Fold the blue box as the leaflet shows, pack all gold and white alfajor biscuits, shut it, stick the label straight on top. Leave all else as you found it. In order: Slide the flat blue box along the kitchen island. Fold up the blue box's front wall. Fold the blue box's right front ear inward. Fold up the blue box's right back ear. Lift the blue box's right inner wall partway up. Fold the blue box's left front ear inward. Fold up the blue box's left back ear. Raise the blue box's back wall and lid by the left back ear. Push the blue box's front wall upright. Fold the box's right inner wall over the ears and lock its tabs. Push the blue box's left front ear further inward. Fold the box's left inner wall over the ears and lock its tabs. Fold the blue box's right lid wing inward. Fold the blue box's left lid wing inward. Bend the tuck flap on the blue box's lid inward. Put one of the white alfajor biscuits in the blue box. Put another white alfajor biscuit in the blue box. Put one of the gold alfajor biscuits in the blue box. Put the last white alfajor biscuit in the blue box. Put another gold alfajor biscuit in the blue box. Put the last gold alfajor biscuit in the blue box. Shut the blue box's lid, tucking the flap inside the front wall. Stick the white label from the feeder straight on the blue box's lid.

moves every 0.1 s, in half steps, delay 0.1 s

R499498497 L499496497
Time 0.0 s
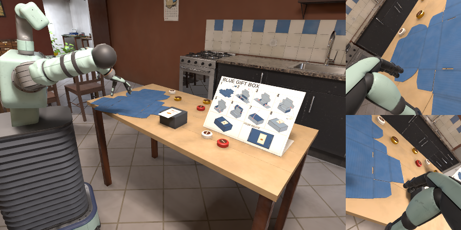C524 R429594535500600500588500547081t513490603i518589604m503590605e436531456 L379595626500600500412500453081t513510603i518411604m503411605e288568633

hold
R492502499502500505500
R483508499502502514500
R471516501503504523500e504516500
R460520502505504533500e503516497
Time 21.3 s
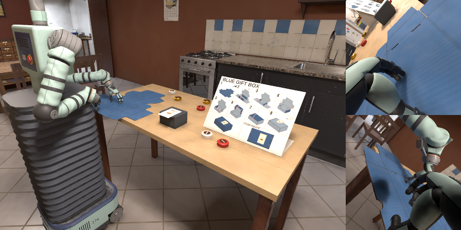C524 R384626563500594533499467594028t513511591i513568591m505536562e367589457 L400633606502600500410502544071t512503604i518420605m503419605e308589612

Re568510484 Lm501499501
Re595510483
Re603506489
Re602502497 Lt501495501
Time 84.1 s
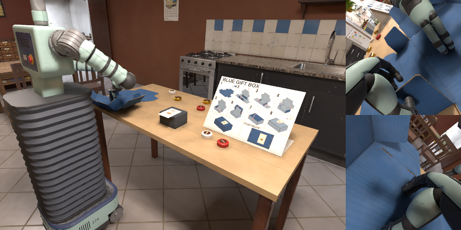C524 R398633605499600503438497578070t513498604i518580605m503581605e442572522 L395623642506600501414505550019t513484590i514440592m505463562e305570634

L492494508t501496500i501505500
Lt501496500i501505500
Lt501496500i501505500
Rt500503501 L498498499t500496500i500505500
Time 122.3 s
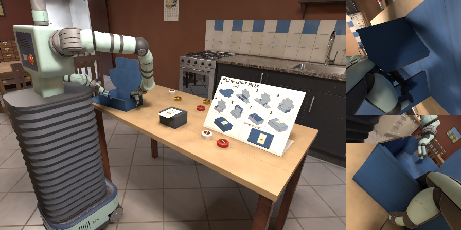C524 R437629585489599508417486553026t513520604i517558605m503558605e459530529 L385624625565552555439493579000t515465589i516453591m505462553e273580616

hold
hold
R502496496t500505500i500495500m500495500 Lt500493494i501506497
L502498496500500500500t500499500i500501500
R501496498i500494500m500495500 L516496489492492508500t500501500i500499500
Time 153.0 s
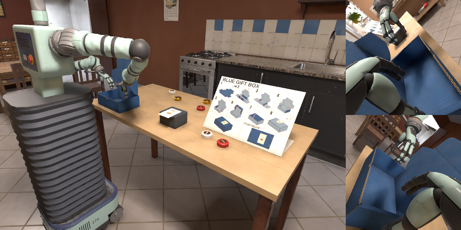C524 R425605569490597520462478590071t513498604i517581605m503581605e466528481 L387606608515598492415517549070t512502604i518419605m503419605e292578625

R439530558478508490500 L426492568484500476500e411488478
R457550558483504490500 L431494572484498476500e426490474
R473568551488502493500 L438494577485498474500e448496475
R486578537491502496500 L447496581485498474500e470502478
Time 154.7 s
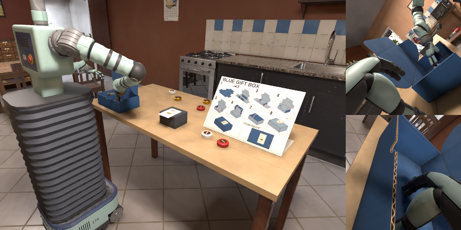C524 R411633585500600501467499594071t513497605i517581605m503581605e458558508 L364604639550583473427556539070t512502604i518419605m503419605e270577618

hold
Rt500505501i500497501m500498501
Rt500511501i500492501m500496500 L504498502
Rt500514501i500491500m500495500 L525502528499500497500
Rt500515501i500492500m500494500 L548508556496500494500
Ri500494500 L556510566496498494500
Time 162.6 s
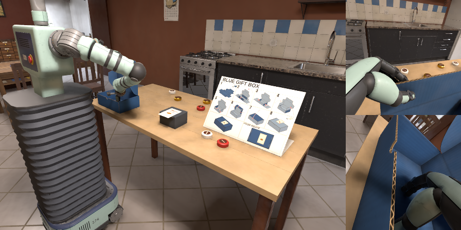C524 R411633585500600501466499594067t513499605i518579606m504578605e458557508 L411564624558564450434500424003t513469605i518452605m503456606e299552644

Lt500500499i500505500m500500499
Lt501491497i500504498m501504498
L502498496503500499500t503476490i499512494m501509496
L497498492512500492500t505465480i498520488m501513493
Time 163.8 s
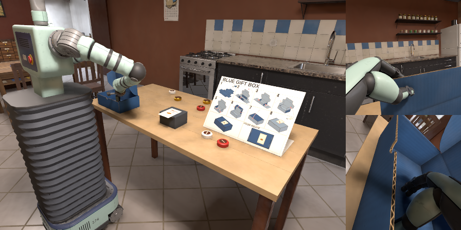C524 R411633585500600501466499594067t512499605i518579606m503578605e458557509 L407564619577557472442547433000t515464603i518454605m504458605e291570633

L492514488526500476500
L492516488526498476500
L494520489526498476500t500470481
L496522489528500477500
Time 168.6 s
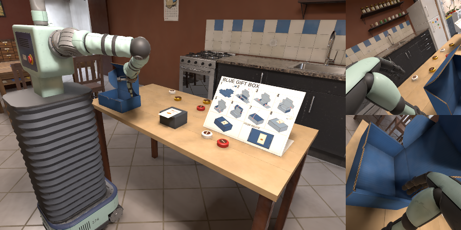C524 R438605570503600505474496596075t512495605i518583605m503583605e467527484 L371550632541588477412532465075t513504605i518417605m503417605e275567630

R560498572501526494500e503514552 L484494561523516521500
R557498573501526494500e502514560 L483496558525516522500
R555496574502526495500 L483496558526516520500
R555498574502528495500 L483496558526516520500
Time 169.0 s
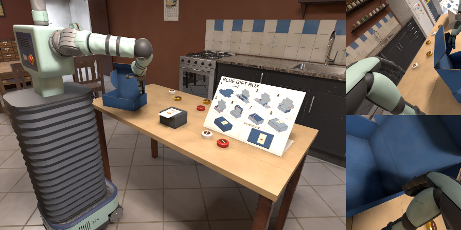C524 R452605586507600503493497600075t512495605i518583605m504583605e467529495 L367549646523597490404521482075t513504605i518417605m503417605e275555637

R552496566501526494500 L486496557526516520500
R530498537 L486496557525514522500
R508498512 L486496551524514519500e520478515
R500496500503502499500 L491496526515508511500
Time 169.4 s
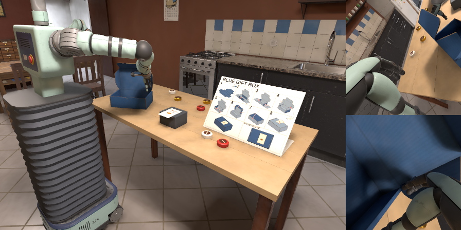C524 R461605597510599502506497600075t512495605i518583605m504583605e466532506 L363549660506600506400506496075t513504605i518417605m503417605e277547642

L496496505
L499496497
hold
hold
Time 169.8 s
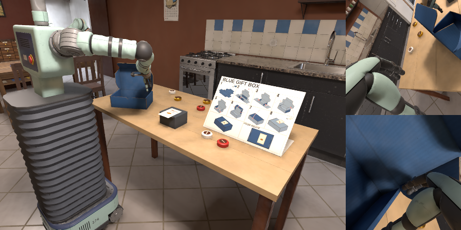C524 R461605597510599503507496600075t512495605i518583605m504583605e466533506 L362549663503599511400504499075t513504605i518417605m503417605e279546643

hold
R500500496
hold
hold
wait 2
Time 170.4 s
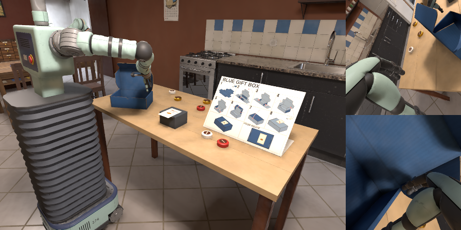C524 R461605597510599503507496600075t512495605i518583605m504583605e466533506 L362549663503599511400504499075t513504605i518417605m503417605e279546643

B500498499
B501497498
B501496498
R502498496 B501494497
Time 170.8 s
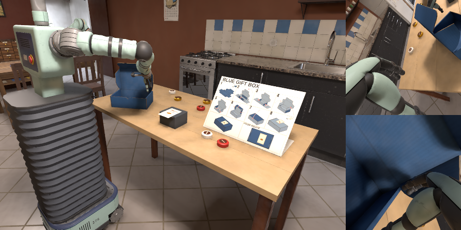C524 R462605596511599503507497600075t512495605i518583605m504583605e467533505 L363549662504599510400504499075t513504605i518417605m503417605e280546642

Rm500500501 B501492497
B501492497
B502491496
B502491495
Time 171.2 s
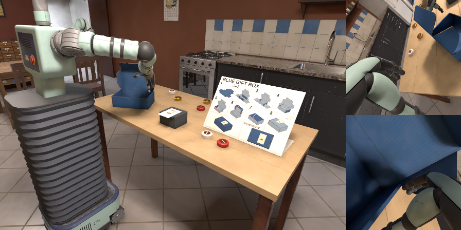C524 R465605593510599503508496600076t512495605i518583605m504584606e469533502 L367549660504599510400504500075t513504605i518417605m503417605e283546641

B501490495
B501490495
B502491496
Rm500500499 B502491496
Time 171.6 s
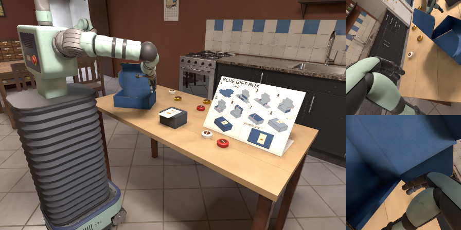C524 R470605589510599502510496599075t512495605i518583605m504583606e473533498 L373549657504599510400504502075t513504605i518417605m503417605e289546640

B502491496
B501492496
B501494497
B501495497
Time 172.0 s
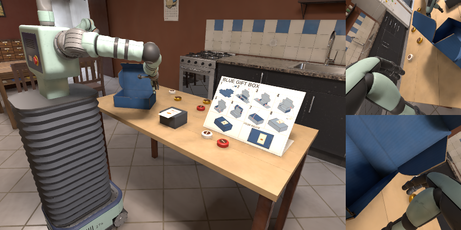C524 R474605585510599502511497599075t512495605i518583605m504583605e475533494 L378549655504599510400504503075t513504605i518417605m503417605e294546638

B501496498
hold
B500499499
B501495498
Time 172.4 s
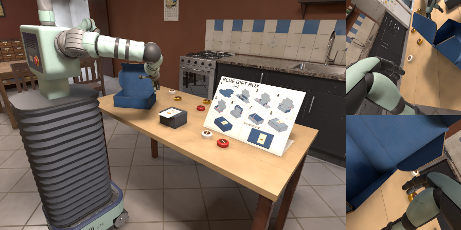C524 R476605584510599502512496599075t512495605i518583605m504583605e477533493 L380549654504599510400504503075t513504605i518417605m503417605e296546638

B502488495
B503481491
B504474487
B505466484
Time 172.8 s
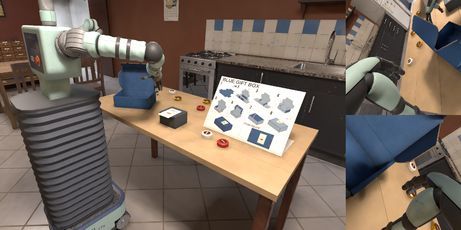C524 R481605578511599502514497599075t512495605i518583605m504583605e480533487 L387550650504599510400504505075t513504605i518417605m503417605e302546636

B506460481
B508454478
B508448476
B508444474
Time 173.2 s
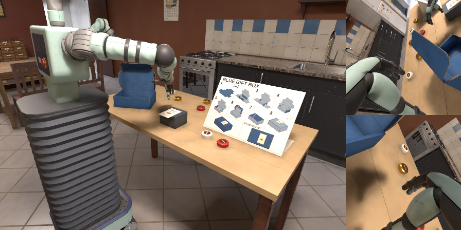C524 R501605558511599501520497598075t512495605i518583605m504583605e493533469 L411549636505599510401504512075t513504605i518417605m503417605e323546628

B509440471
B510436469
B510434468
B510432468
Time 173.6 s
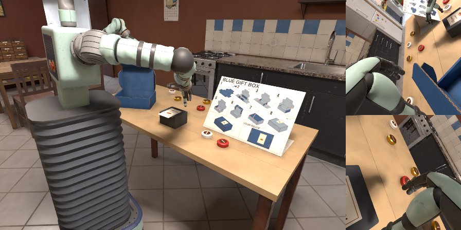C524 R526605528511599500529497596075t512495605i518583605m504583605e509533441 L444549613506599509402504521075t513504605i518417605m503417605e354546614

B510431468
B510432468
B510432468
B510434468
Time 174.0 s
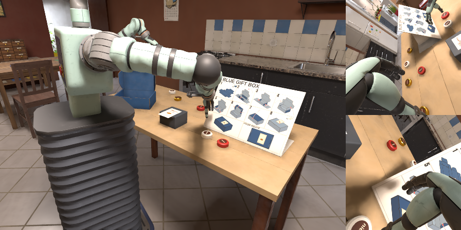C524 R551605491511599499538496592075t512495605i518583605m504583605e525533407 L477549585507599509405504530075t513504605i518417605m503417605e388546594

B509437470
B509441472
B509444474
B508450476
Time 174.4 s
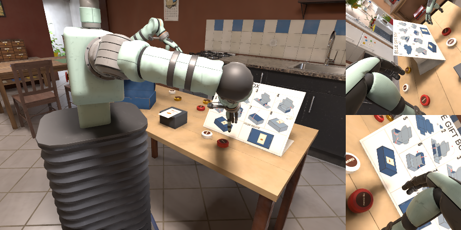C524 R570605455511599499547496588075t512495605i518583605m504583605e536533374 L505549555507599508408503539075t513504605i518417605m503417605e418546573

B507456479
B506461481
B505468485
B504475488
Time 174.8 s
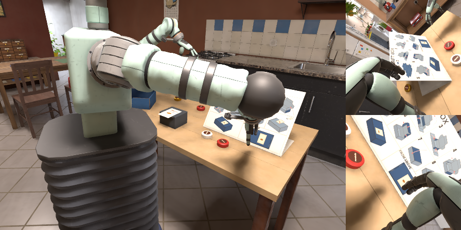C524 R581605430510599498552496585075t512495605i518583605m504583605e543533349 L523549534508599508411503545075t513504605i518417605m503417605e438546556

B503483492
B501490495
B503497498
B513500500
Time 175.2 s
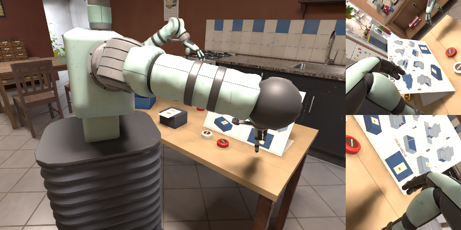C524 R584605421510599498554496584075t512495605i518583605m504583605e545533339 L529549526508599508412503547075t513504605i518417605m503417605e445546549

B527501501
B536501501
B536500500
B527500500
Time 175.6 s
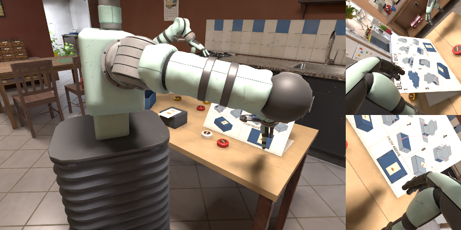C524 R595605427511599497554496584075t512495605i518583605m504583605e555533343 L539549532508599507412504547075t513504605i518417605m503417605e456546552

B513500500
hold
hold
hold
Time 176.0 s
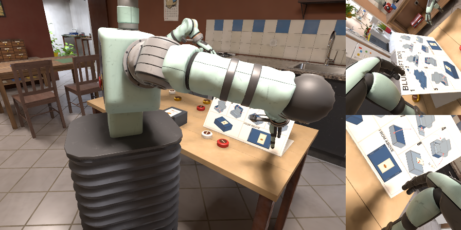C524 R600605428511599498554496584075t512495605i518583605m504583605e561532344 L545549533508599508412504547075t513504605i518417605m503417605e461546555

hold
hold
hold
hold
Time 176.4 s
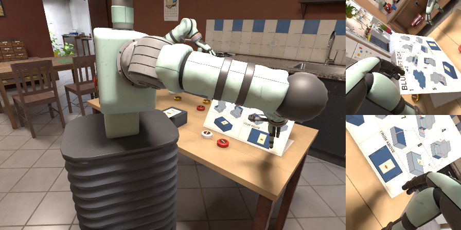C524 R601606428510599497554497584075t512495605i518583605m504583605e561533345 L545550533508599507412503547075t513504605i518417605m503417605e462546555

hold
hold
R496496498
L503498499
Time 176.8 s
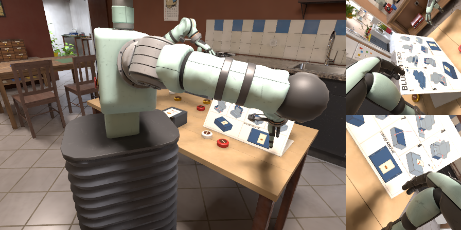C524 R600605428511599498554496584075t512495605i518583605m504583605e561533345 L544549533508599508412504547075t513504605i518417605m503417605e462546555

R502498501e502502501 Le505502502
Re503504497 L500496500e505504504
Re504508495 Le507506505
Re504508495 Le508504506
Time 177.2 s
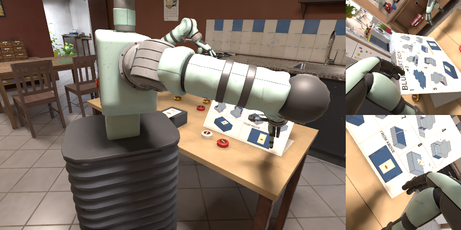C524 R600605428510599497554497584075t512495605i518583605m504583605e561533345 L545549533508599508412504547075t513504605i518417605m503417605e462546555

R496494498e506510496 Le509506508
R499494497e507512494 L497494497e511506509
Re507514494 Le511508509
Re507514494 Le512508507
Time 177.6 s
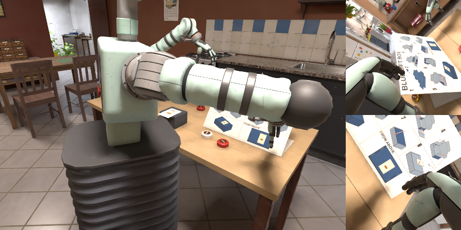C524 R600605428511599497554496584075t512495605i518583605m504583605e563536343 L544549533508599508412504547075t513504605i518417605m503417605e464548557

Re507516494 Le512510507
Re507516494 Le511508509
Re509518495 Le511508509
Re507518494 Le514512508
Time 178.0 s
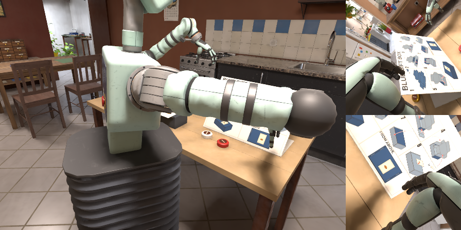C524 R600605428511599497554496584075t512495605i518583605m504583605e564539341 L545549533508599508412504547075t513504605i518417605m503417605e466549559

Re507518494 Le515512506
Re507518494 Le513510506
Re506520496 Le513510506
Re508520497 Le513510506
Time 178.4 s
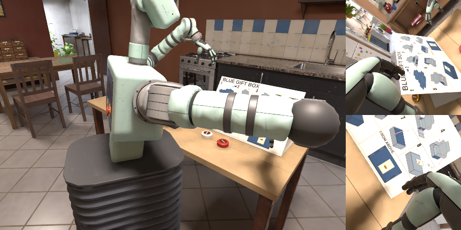C524 R600605428511599498554496584075t512495605i518583605m504583605e565543340 L545549533508599508412503547075t513504605i518417605m503417605e468551561

Re508522497 Le514512504
R498498499e508522497 L498498499e515514505
R498498499e507520499 Le516514503
Re507520499 L498498499e514512502
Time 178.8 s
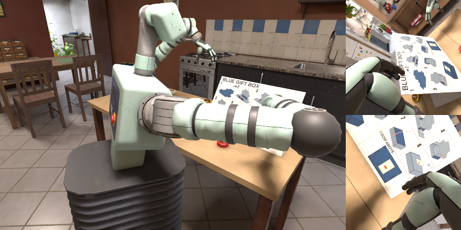C524 R600605428511599497554496584075t512495605i518583605m504583605e566547338 L545549533508599508412503547075t513504605i518417605m503417605e470554562

R498498499 Le508506501
L496500498
Re504508502 Le509508500
hold
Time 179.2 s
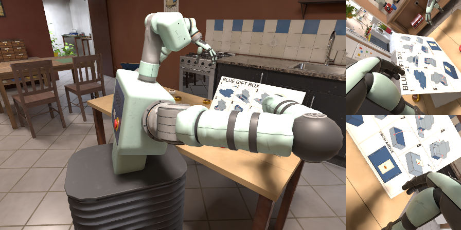C524 R600605428511599498554496584075t512495605i518583605m504583605e567550338 L545549533508599508412504547075t513504605i518417605m503417605e472555562

L501500498
hold
hold
hold
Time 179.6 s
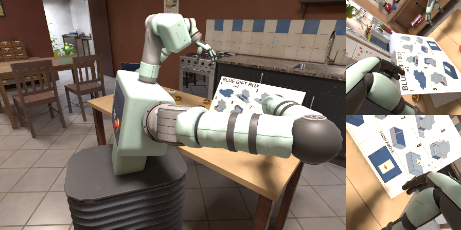C524 R600605428511599497554496584075t512495605i518583605m504583605e567551338 L545549533508599508412504547075t513504605i518417605m503417605e472556562

R492500503500498500500 L500504504
R473506527500486500500 L514526532500494500500
R450512554501472498500 L528548560502490501500
R441512566499466497500 L532558575503488499500
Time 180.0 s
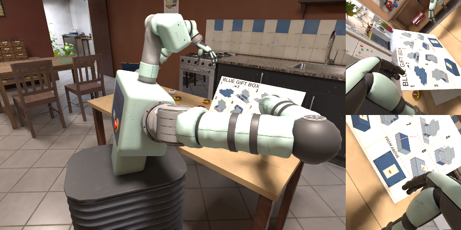C524 R596606432511599498547496588075t512495605i518583605m504583605e568552339 L547553538508599508410504544075t513504605i518417605m503417605e472558563

R440512567499466497500 L532560577503486499500
R438512567501466498500 L531560575503486499500e519556497
R437512564501466498500 L532558571504488500500e524554495
R438512562501466498500 L537560569504488500500
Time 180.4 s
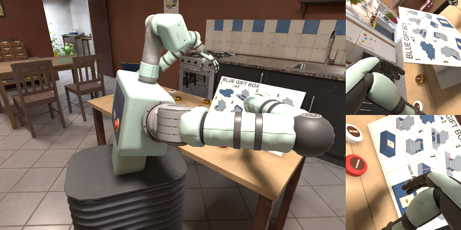C524 R582609448513599501522496597075t512495605i518583605m504583605e574555350 L554567555507599509407504535075t513504605i518417605m503417605e474568563

R440512563501466498500 L541562566503486499500
R439512565501466498500 L543564561505484498500
R439512565501466498500 L548566554505484498500
R439512565501466498500e510514572 L555568544504484500500
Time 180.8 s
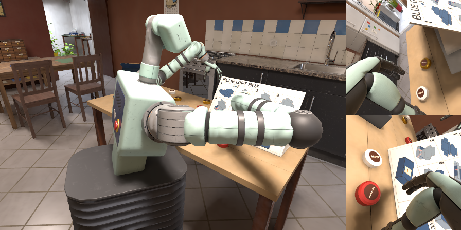C524 R569613463514599504496496600075t512495605i518583605m504583605e579559364 L564582570506599512403503525075t513504605i518417605m503417605e479578561

R440512563503466499500e505514574 L560570533504484500500
R440512563503466499500 L563572526505484498500
R440512563502466496500 L566572518505484498500
R440510563502466496500 L569570511505484498500
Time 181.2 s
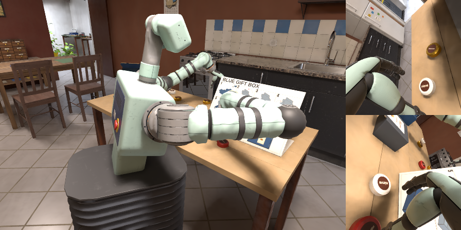C524 R555616477514599508470496595075t512495605i518583605m504583605e580562381 L577598578504599514401502514075t513504605i518417605m503417605e489585556

R444510558501468498500 L569570506505484498500
R465506535502482501500 L569570506505484498500
R488498508502494501500 L566564505505486498500
R497496497 L540536498
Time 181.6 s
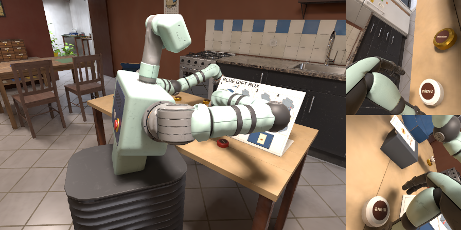C524 R546618488513599511453497588075t512495605i518583605m504583605e577565395 L593615582503599516400502502075t513504605i518417605m503417605e502589549

L511508496503498497500
hold
L496496498
hold
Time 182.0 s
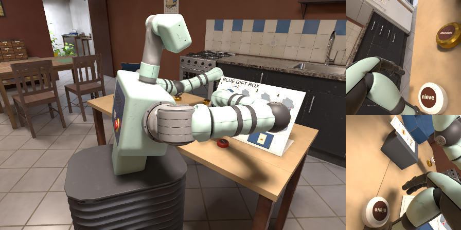C524 R546618488513598511452496588075t512495605i518583605m504583605e577565395 L596618582503598517400503500075t513504605i518417605m503417605e506589546

hold
R500498496 L501494494
R501496494 L500492496
R500496496
